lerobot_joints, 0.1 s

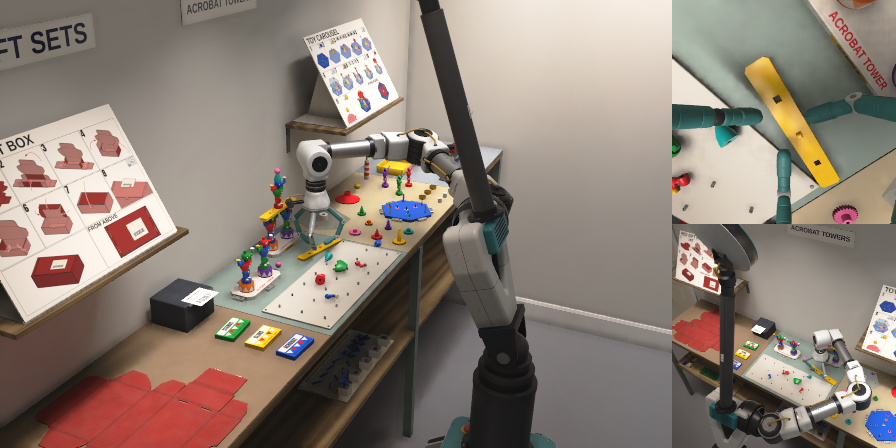R joints 122 49 -98 93 -82 91 -59, 623 -201 -1, 0 0 -100, 23 -97 0, 46, tips 0 -30 167, 26 15 168, -25 14 167. Torso joints 127. Camera -229 1682 1002, 35 -84 -40, -92 -39 0
{"j1.pos": 121.5, "j2.pos": 48.6, "j3.pos": -97.8, "j4.pos": 93.3, "j5.pos": -81.9, "j6.pos": 91.4, "j7.pos": -59.2, "grip.pos": 26, "thumb_x.pos": 0.0, "thumb_y.pos": -29.6, "thumb_z.pos": 167.2, "index_x.pos": 26.1, "index_y.pos": 14.7, "index_z.pos": 167.7, "middle_x.pos": -25.0, "middle_y.pos": 14.4, "middle_z.pos": 167.3, "t1.pos": 127.0}

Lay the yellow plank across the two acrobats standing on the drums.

{"j1.pos": 120.0, "j2.pos": 48.8, "j3.pos": -98.6, "j4.pos": 93.6, "j5.pos": -82.9, "j6.pos": 89.4, "j7.pos": -59.6, "grip.pos": 27, "thumb_x.pos": 0.0, "thumb_y.pos": -28.8, "thumb_z.pos": 167.2, "index_x.pos": 26.1, "index_y.pos": 14.8, "index_z.pos": 167.6, "middle_x.pos": -25.2, "middle_y.pos": 14.5, "middle_z.pos": 167.4, "t1.pos": 127.1}
